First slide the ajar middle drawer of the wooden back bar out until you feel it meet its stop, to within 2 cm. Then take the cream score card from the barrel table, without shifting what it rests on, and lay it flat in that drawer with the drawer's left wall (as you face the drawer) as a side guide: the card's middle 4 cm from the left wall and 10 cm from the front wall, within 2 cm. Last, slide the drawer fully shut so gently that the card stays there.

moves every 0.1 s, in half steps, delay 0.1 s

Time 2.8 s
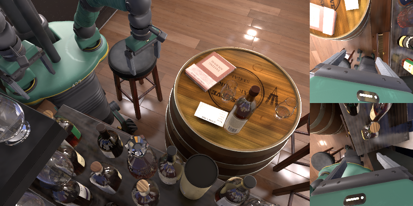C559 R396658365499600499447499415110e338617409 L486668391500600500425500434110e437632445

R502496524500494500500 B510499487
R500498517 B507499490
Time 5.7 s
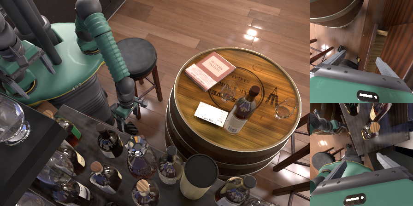C559 R396657365499600500446500416110e337617408 L459754371492599486452484414110e435634432

L487534490497496500500
L494516497
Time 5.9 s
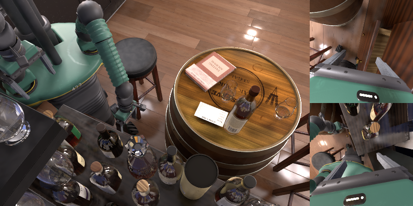C559 R396658365499600500446500416110e337617408 L457759369492599485454483413110e436636429

hold
hold
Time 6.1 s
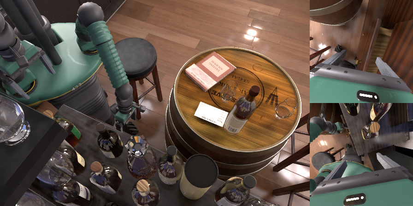C559 R396657365500600500446500416110e337617408 L457761369492599485454483413110e437637428

hold
hold
hold
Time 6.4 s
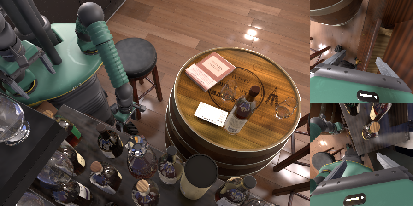C559 R396657365499600500446500416110e337617408 L457761369492599485454483413110e437637428

hold
L499494501
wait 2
